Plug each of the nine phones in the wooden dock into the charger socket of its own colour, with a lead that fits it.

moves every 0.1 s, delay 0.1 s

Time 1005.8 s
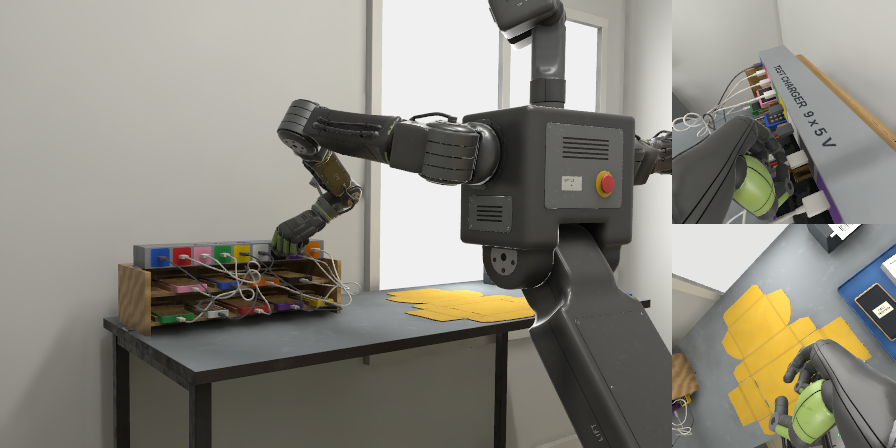C503 R636511700423541451500577564009t517530607i518564608m506544574r490540566l479539559e704478636 L474542642474589538582500557000t517459605i519449607m507455563r490457556l478458551e489469573

Lt501506500i499494499m500501507r500502506l501502505
Lt501512502i498487500m500501507
Lt501513503i498486501l501502506
Lm500500502r500500502l500501504
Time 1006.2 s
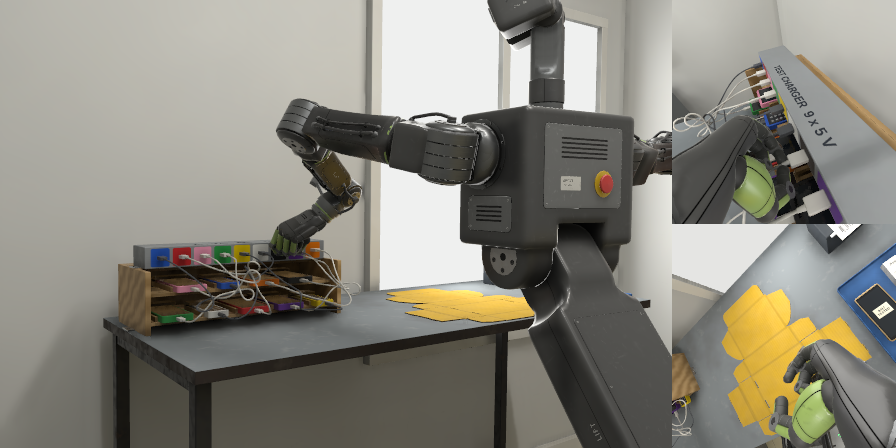C503 R636511700423541451500577564009t517530607i518564608m506544574r490540566l479539559e705478636 L475541643474589538583500556004t517467606i518440607m507456569r490459561l479460556e489469573

Lt500503500i500497500m500500504r500500502
Lr500500502
Lr500500502l500500501
L501496496r500500502
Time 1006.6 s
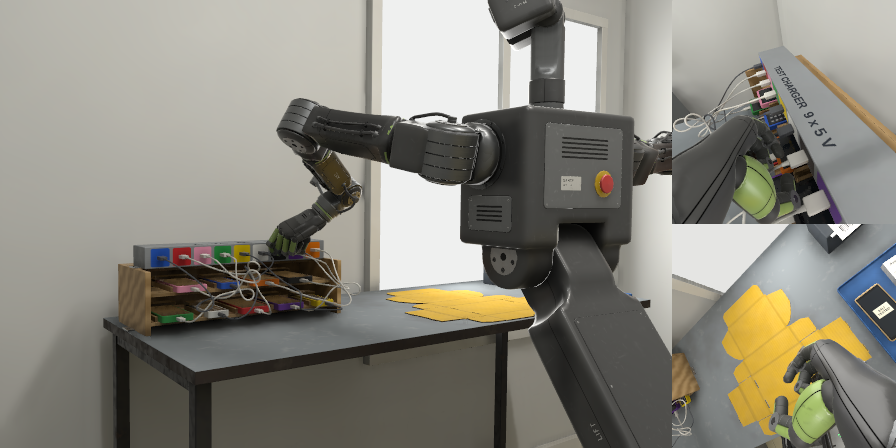C503 R636511700423541451500577564009t517530607i518564608m506544574r490540566l479539559e705478636 L474541642474589538582500557011t518472606i518434608m507456573r490459564l479461559e489469572

L503492494r500500502
L504490492t500499500
L505490490
L503493492
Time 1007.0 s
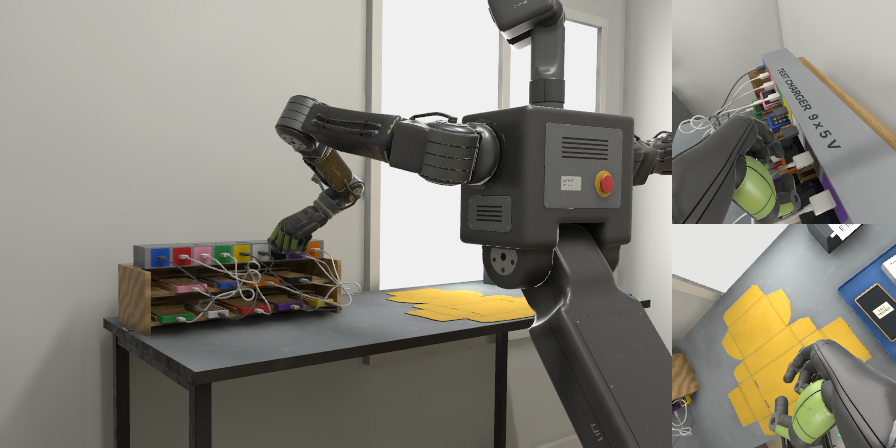C503 R636511700423541451500577564009t517530607i518564608m506544574r490540566l479539559e705478636 L476539640474589538583500556011t518472606i518435608m507456574r490460566l479461560e488467571

hold
hold
hold
hold
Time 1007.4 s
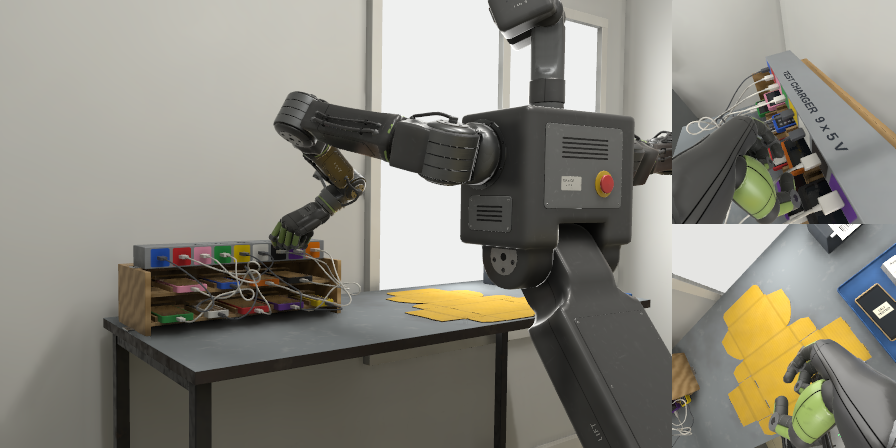C503 R636511700423541451500577564009t517530607i518564608m506544574r490540566l479539559e704478636 L476537639474589538582500557011t518471606i518435608m507456574r490460566l479461560e488466570

L495495495
L489491490
L484493487e494494487
L483497486
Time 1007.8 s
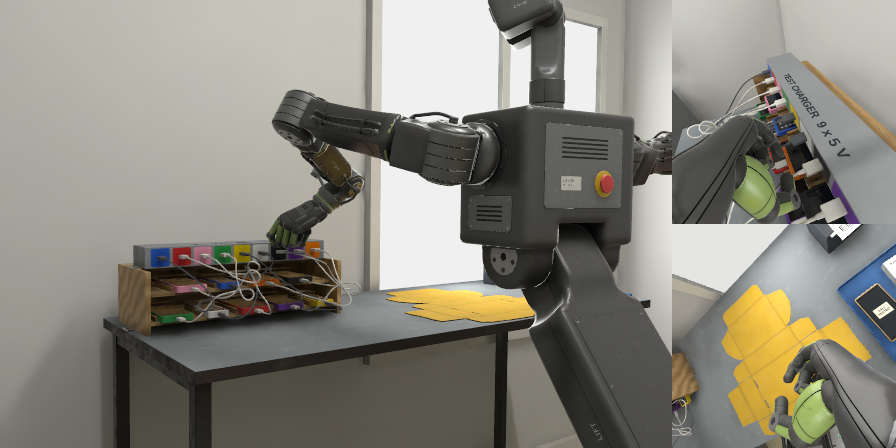C503 R636511700423541451500577564009t517530607i518564608m506544574r490540566l479539559e704478636 L474535637474589538583500556011t518471606i518435608m507456574r490460566l479461560e486465567

L485500489
L488502493
L491504495
L493505496e496508497
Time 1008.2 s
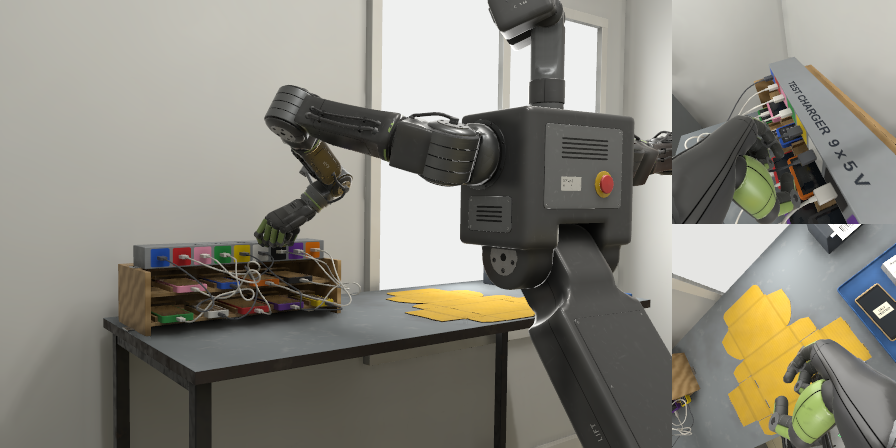C503 R636511700423541451500577564009t517530607i518564608m506544574r490540566l479539559e704478636 L468536633475589538583500556011t518471606i518435608m507456574r490460566l479461560e484464562

L495503497
hold
hold
hold
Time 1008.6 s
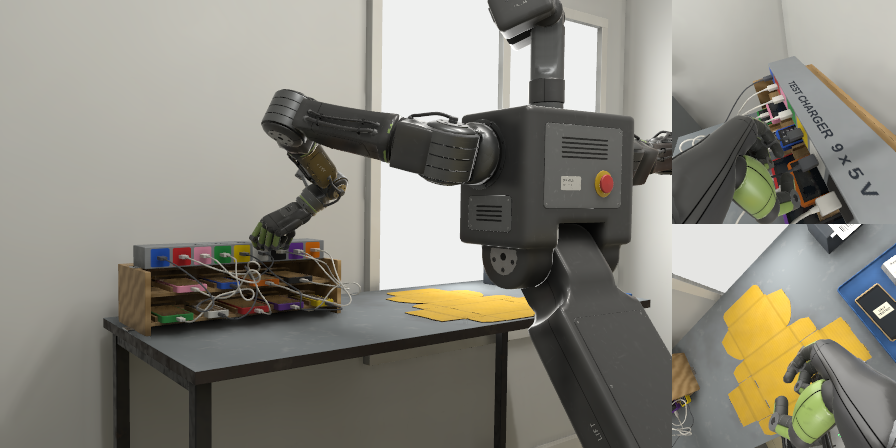C503 R636511700423541451500577564009t517530607i518564608m506544574r490540566l479539559e704478636 L466537632474589538582500557011t518471606i518435608m507456574r490460566l479461560e483466561

L499504501
L497509504
L495510505500499500500
L495509504
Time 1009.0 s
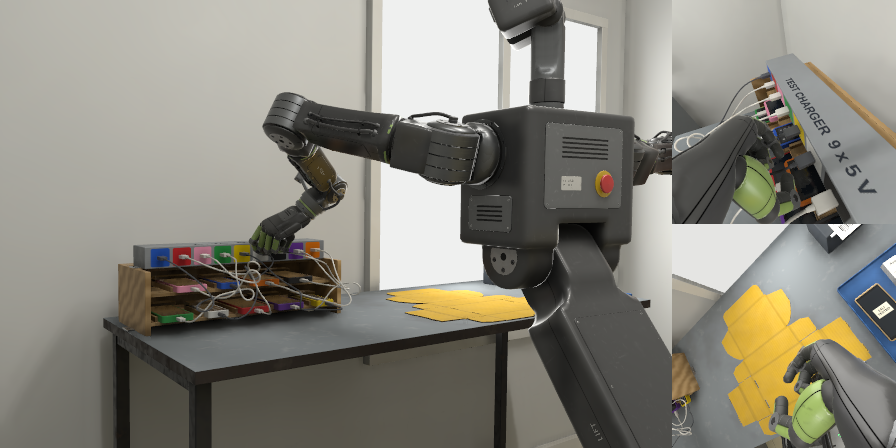C503 R636511700423541451500577564009t517530607i518564608m506544574r490540566l479539559e704478636 L465540634474589537582500557011t518471606i518435608m507456574r490460566l479461560e483468562

hold
L500501499
hold
Lt500496500i500505500
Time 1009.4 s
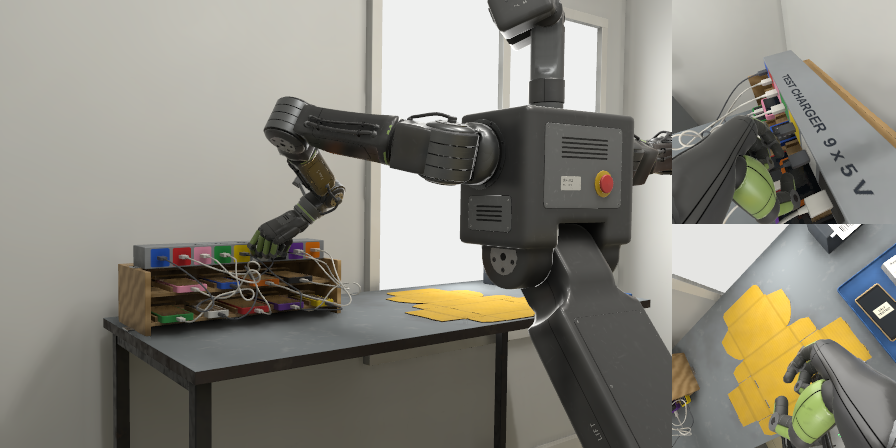C503 R636511700423541451500577564009t517530607i518564608m506544574r490540566l479539559e704478636 L464542635474589537582500557011t518471606i518435608m507456574r490460566l479461560e483469564

hold
Lt500496500i501505500
Li501505500
Lt500498500i501505500
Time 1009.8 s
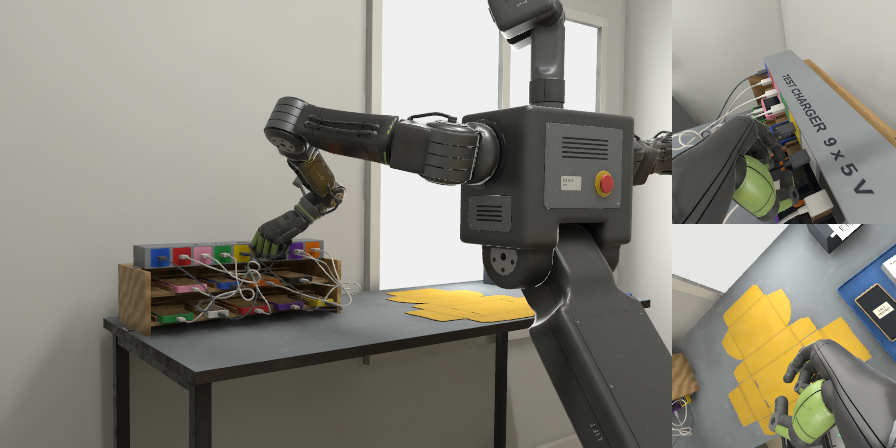C503 R636511700423541451500577564009t517530607i518564608m506544574r490540566l479539559e704478636 L464542635474589537582500557004t518467607i518440608m507456574r490460566l479461560e483469564

Lt500498500i500505500
Lt500497500i500505500
Lt500497500i500505500
Lt500497500i501505500
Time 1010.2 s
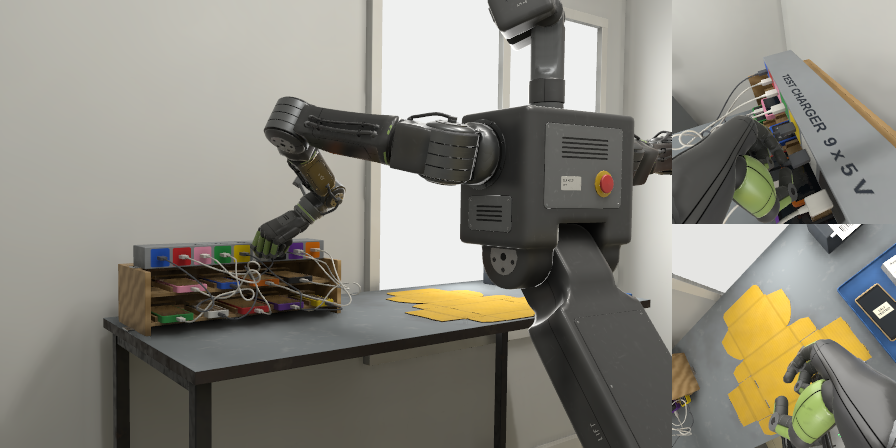C503 R636511700423541451500577564009t517530607i518564608m506544574r490540566l479539559e704478636 L464542635474589537582500557000t518464607i519446608m507456574r490460566l479461560e483469564

Lt500497500i501505499
Lt500496499i501505498
Lt500495499i500501499
Lt500499499
Lt500496497i501505497r500500499l500500499
Lt501492494i502510494m500500497r500500497l501500497
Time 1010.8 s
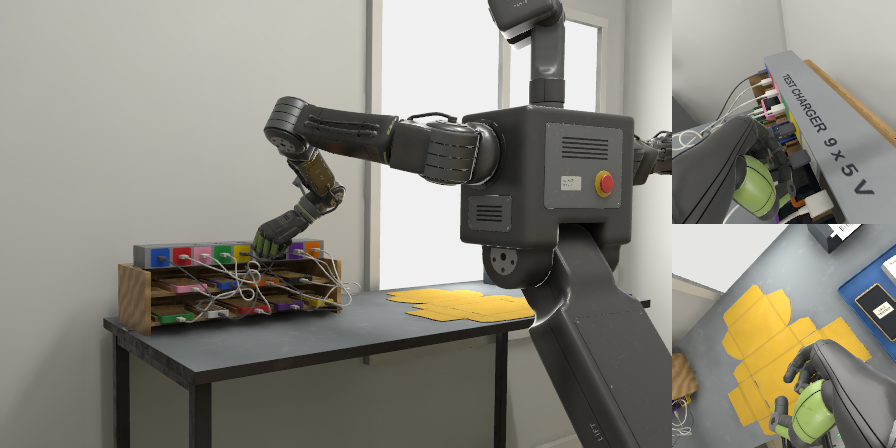C503 R636511700423541451500577564009t517530607i518564608m506544574r490540566l479539559e704478636 L464542635474589537582500557000t518462607i519447608m507456574r490460566l479461560e483469564

Lt501488493i502512492
Li502511493m500500497r500500497l501499497
L499497502m500500497r500500497l501499497
L498497504m500500497
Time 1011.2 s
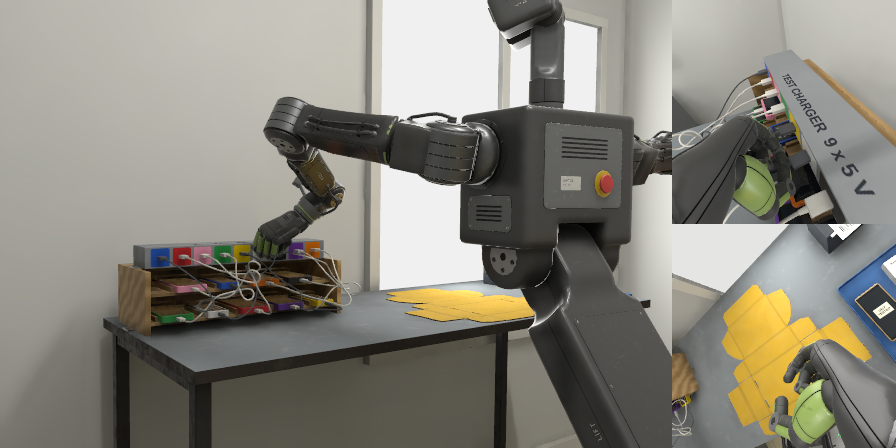C503 R636511700423541451500577564009t517530607i518564608m506544574r490540566l479539559e704478636 L464542635474589537582500557000t518460605i520450607m507456570r490460562l479461556e483470564

L497497506m500500497r500500497l500500498
L496498508m500500497l500500498
L495498509m500500497r499499497l500500498
L494498511m500500497l500499498
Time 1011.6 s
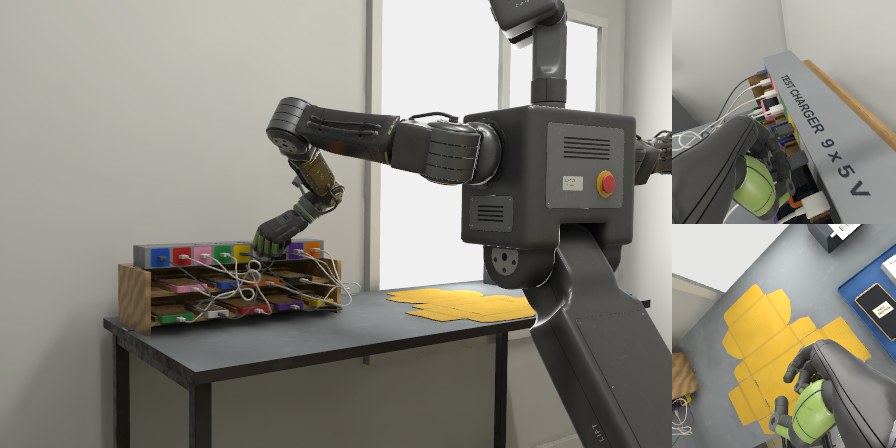C503 R636511699423541451500576564009t517530607i518564608m506544574r490540566l479539559e704478636 L464542635474589537582500558000t517459605i520450607m507456566r491460559l479460553e484470565

Lm500500497
Li502510495m500499498r500499498l500499499
hold
Lr500499499l500499499
Lr500498499
L498498507
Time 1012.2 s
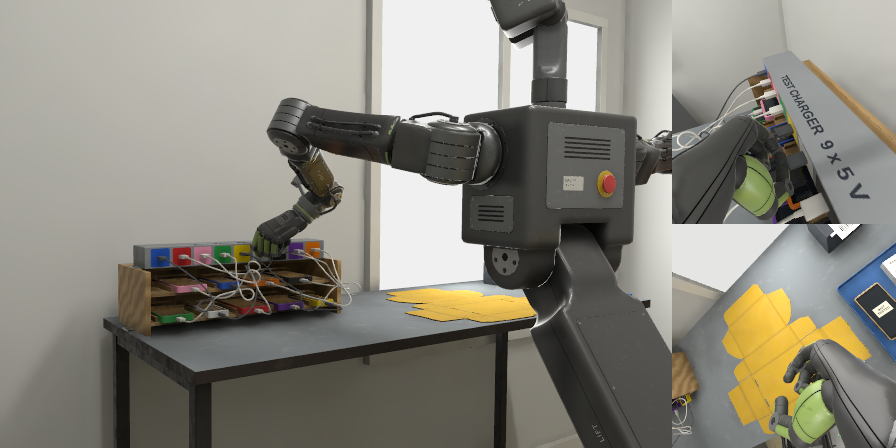C503 R636511699423541451500576565009t517530607i518564608m506544574r490540566l479539559e704478636 L463542635474589537581500558000t517459605i519450606m507455563r490458556l478459551e484470566

L500498503
L500498500
L501498498t502492495
Lt502496497i501504497m500500502r500501502l500501501
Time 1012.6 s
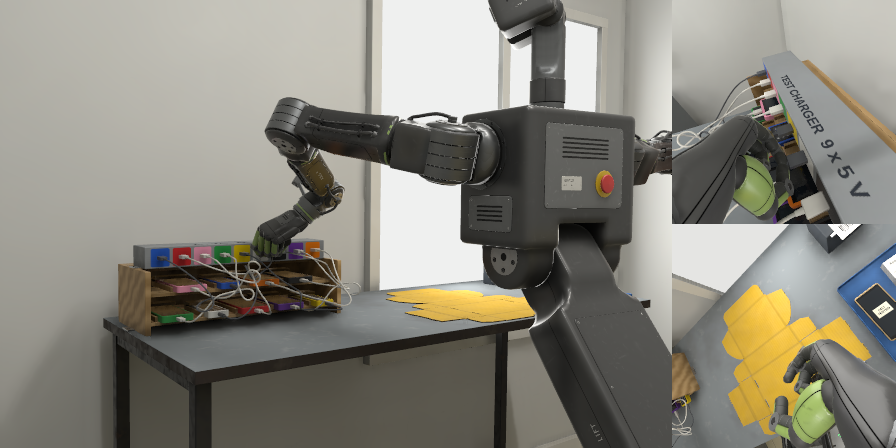C503 R636511700423541451500577564009t517530607i518564608m506544574r490540566l479539559e704478636 L464542635474589538582500557000t517459605i519450606m507455563r490457556l478458551e484470565

Lt501505500i499493500m500500504r500503506l501502505
Lt501511501i498486501m500502508r500503509l500501505
Lt501512502i498486502m499501508l501502507
Lt500509501i498490501r500500504
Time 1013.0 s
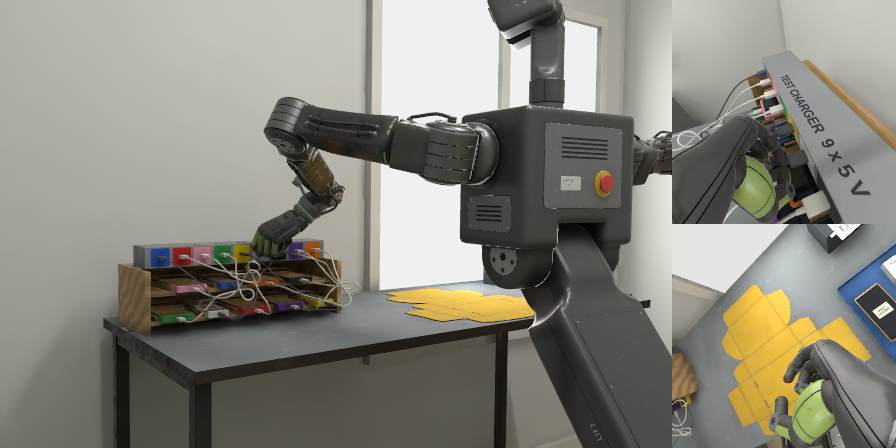C503 R636511700423541451500577564009t517530607i518564608m506544574r490540566l479539559e704478636 L464542636474589538582500557003t517466606i518440607m507457569r490460563l478460556e484470564

Lt500503500i500497500r500500502
Lm500500502l500500501
L499498497i500501500
L501495496
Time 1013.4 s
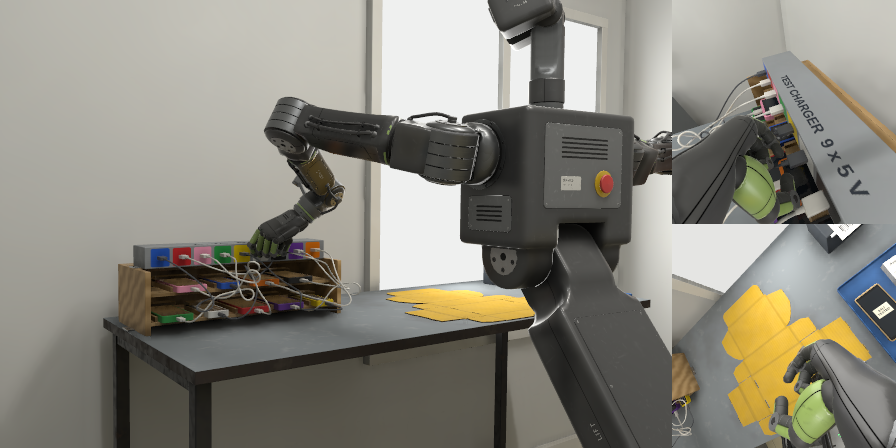C503 R636511700423541451500577564009t517530607i518564608m506544574r490540566l479539559e705478636 L464542635474589537582500557011t518471606i518434608m506457573r490460566l479461559e484469564

L503492494
L505490492
L505490491
L503494493
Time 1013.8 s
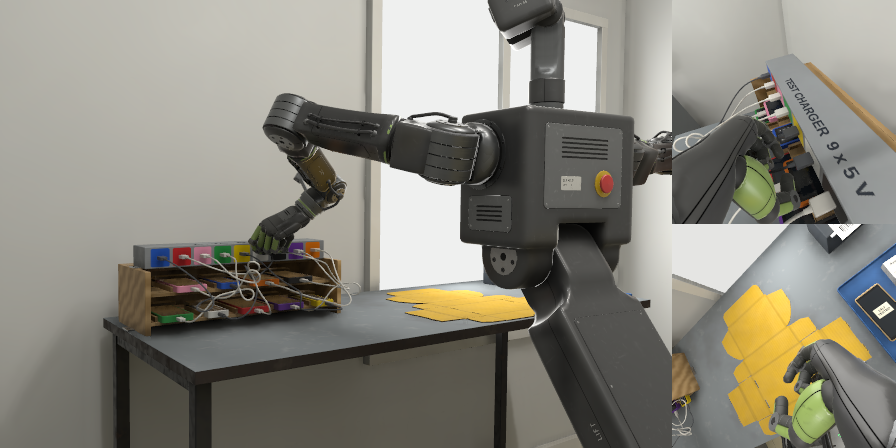C503 R636511700423541451500577564009t517530607i518564608m506544574r490540566l479539559e704478636 L465539633474589537582500557011t518471606i517434608m506457574r490460566l479461560e483468562

hold
hold
hold
hold
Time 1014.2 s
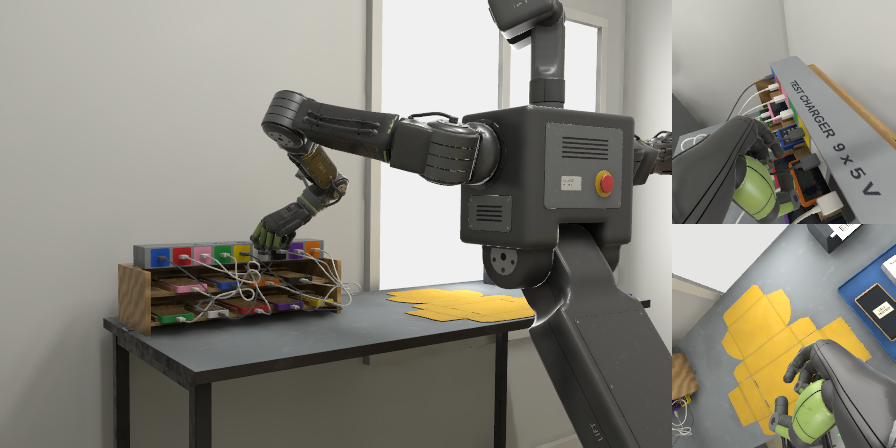C503 R636511700423541451500577564009t517530607i518564608m506544574r490540566l479539559e704478636 L466537632474589537582500557011t518471606i517434608m506457574r490460566l479461560e483467561

L508494503
L517490508
L520494512
L518500512
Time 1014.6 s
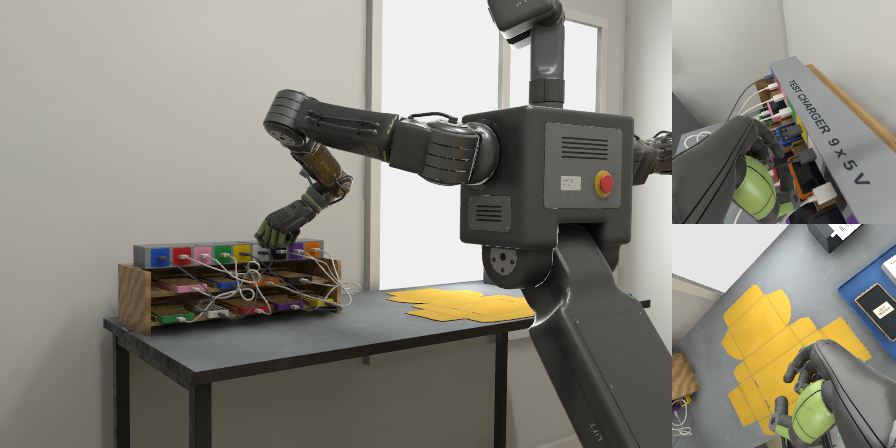C503 R636511700423541451500577564009t517530607i518564608m506544574r490540566l479539559e704478636 L471535635474589537582500557011t518471606i517434608m506457574r490460566l479461560e485466565

L513504510
L507505507
L503504503
hold
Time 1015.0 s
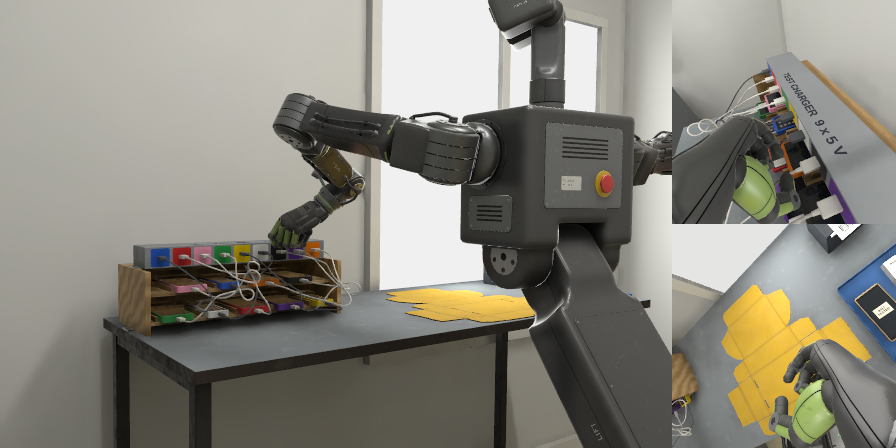C503 R636511700423541451500577564009t517530607i518564608m506544574r490540566l479539559e704478636 L476537639474589537582500557011t518471606i517434608m506457574r490460566l479461560e487467570

L500499498
hold
L500499499500501500500
L498503501
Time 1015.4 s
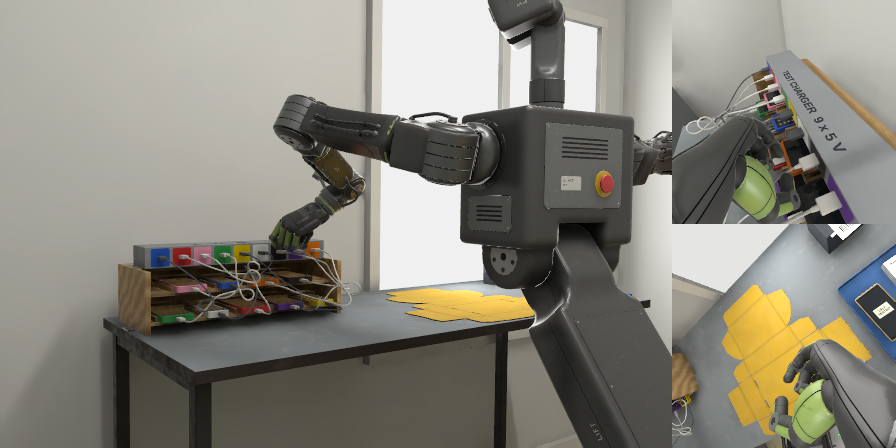C503 R636511700423541451500577564009t517530607i518564608m506544574r490540566l479539559e704478636 L476537639474589537582500557011t518471606i517434608m506457574r490460566l479461560e487467570

L496507503
L496510505
L497509504
L498505502
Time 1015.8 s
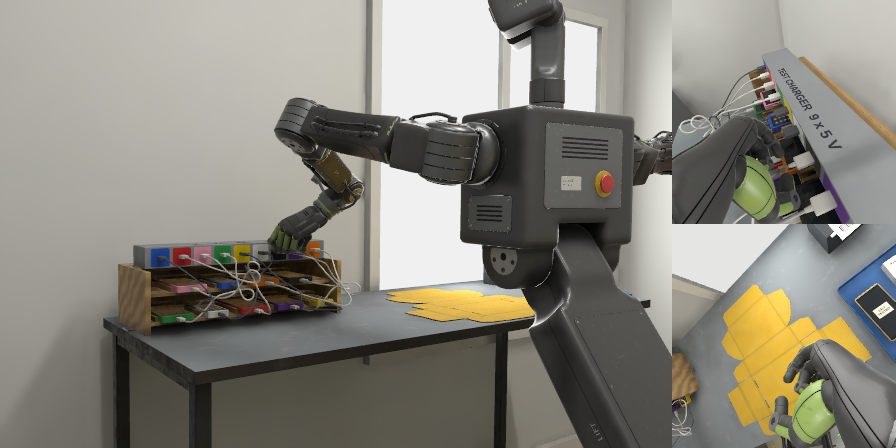C503 R636511700423541451500577564009t517530607i518564608m506544574r490540566l479539559e704478636 L475540641474589537582500557011t518471606i517434608m506457574r490460566l479461560e488469571

hold
hold
Lt500495500i501505500
hold
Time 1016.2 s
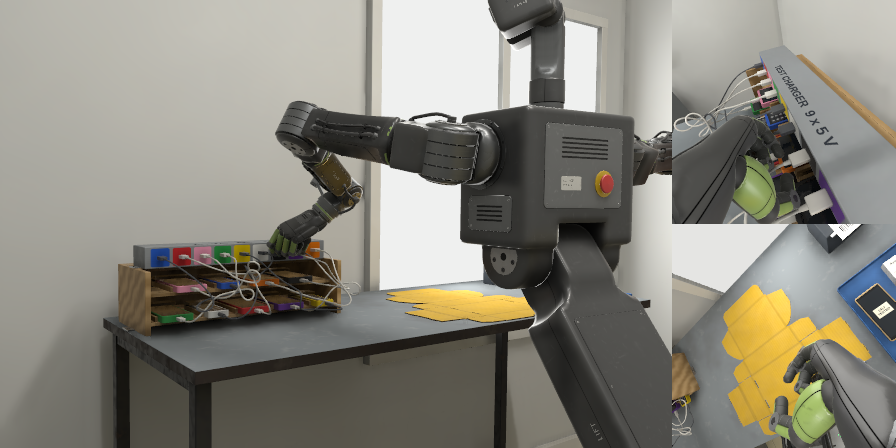C503 R636511700423541451500577564009t517530607i518564608m506544574r490540566l479539559e704478636 L475542642474589537583500557010t518471606i517435608m506457574r490460566l479461560e488470572

Li501505500
Li500505500
Lt500499500i500505500
Lt500499500i500505500
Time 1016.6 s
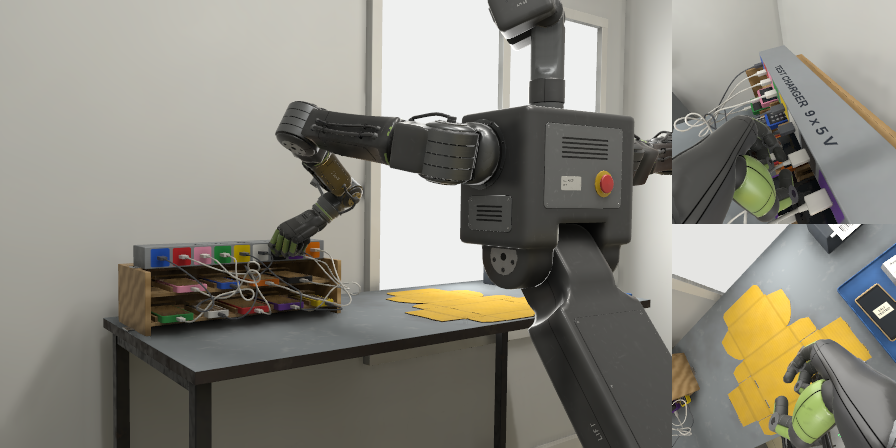C503 R636511700423541451500577564009t517530607i518564608m506544574r490540566l479539559e704478636 L475542642474589537582500557002t517466606i518441608m506457574r490460566l479461560e488470572

Lt500497500i501505500
Lt500497500i501505499
Lt500497500i501505499
Lt500497500i500505499
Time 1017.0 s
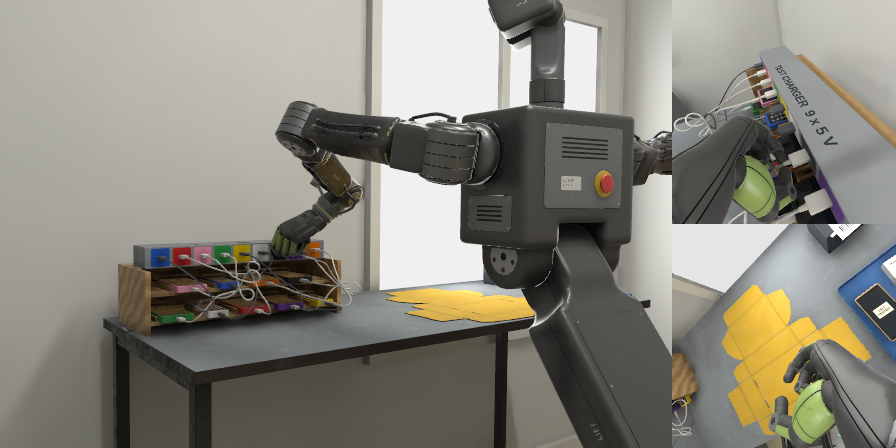C503 R636511700423541451500577564009t517530607i518564608m506544574r490540566l479539559e704478636 L475542642474589537582500557000t517463606i519447608m506457574r490460566l479461560e488470572

Lt500497500i500505499
L499498501t500496500i500503499
L497498504t500500499i500502499
L496498506t501495497i501506496m500500499r500500499l500500499
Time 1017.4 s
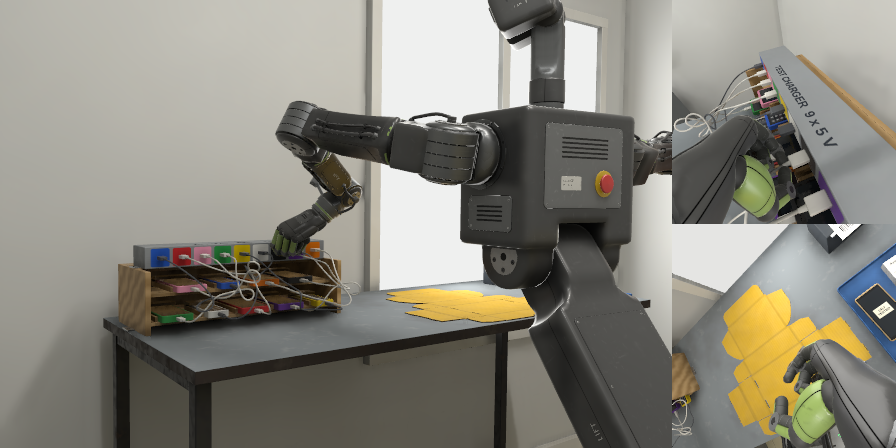C503 R636511700423541451500577564009t517530607i518564608m506544574r490540566l479539559e704478636 L474541642474589537582500557000t517462607i519447609m506457574r490460566l479461560e488470572

L496498508t501491495i502510494m500500497r500500497l501500497
L495498510t502488494i503512492
L494498512t502489494m500500497r500500497l501499497
L494498511m500500497r500500497l501500497
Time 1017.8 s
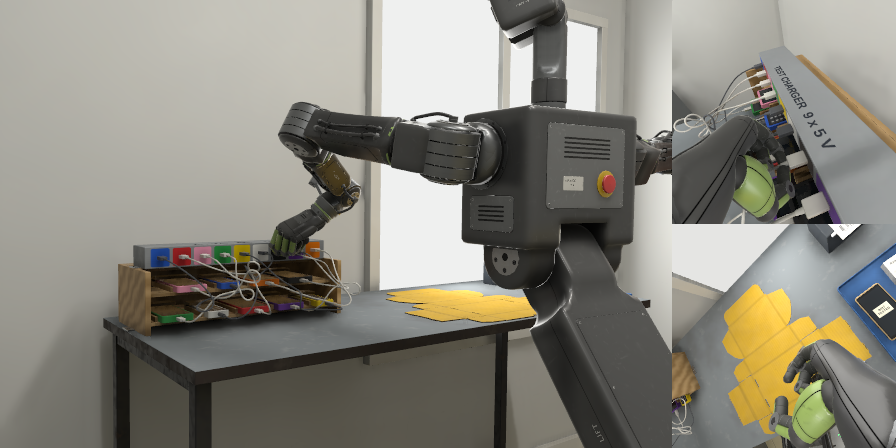C503 R636511699423541451500576564009t517530607i518564608m506544574r490540566l479539559e704478636 L474542643474589536582500557000t517461606i519447608m506457571r490460563l479461557e489471573

L493499510m500500497r500500497l500500498
L494499511m500500497r500500497l500500498
L496499512m500500497r500500497l500500498
L497497512m500500497l500499498
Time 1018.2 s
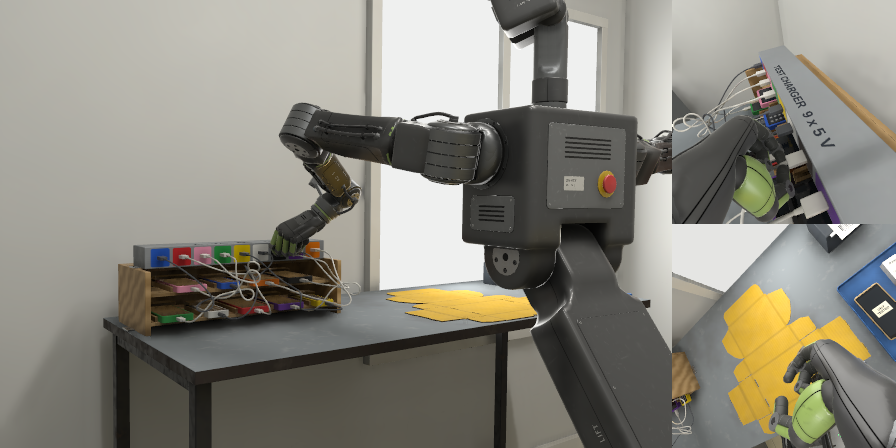C503 R636511699423541451500576565009t517530607i518564608m506544574r490540566l479539559e704478636 L474542643474589537582500557000t517461605i519447607m506457568r491460560l479461554e489472574

L497496512m500500497r500499498
L496495512m500500497l500499499
L495495511m500499498l500499499
Lr499499499
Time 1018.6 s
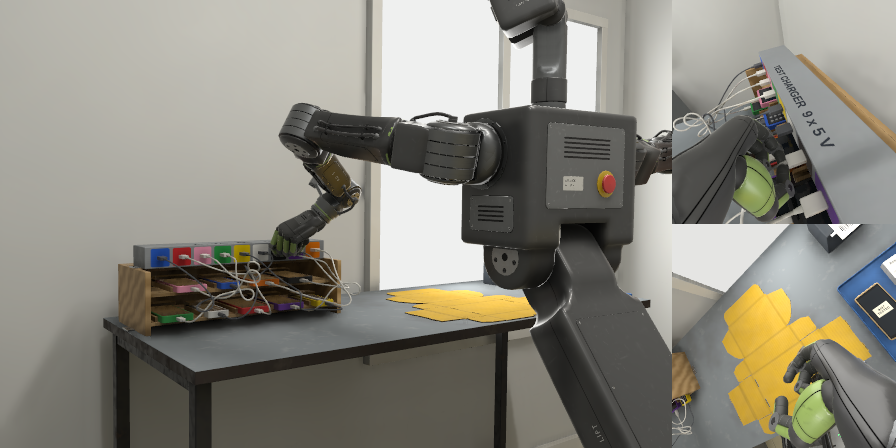C503 R636511699423541451500576565009t517530607i518564608m506544574r490540566l479539559e704478636 L474542643474589537582500557000t517460605i519447607m506456564r491459557l479460552e490471574

L495496511m500499499l500499499
Lr499499499l500499499
Lr500499499
Lr500498499
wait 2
L497496507
L499496503
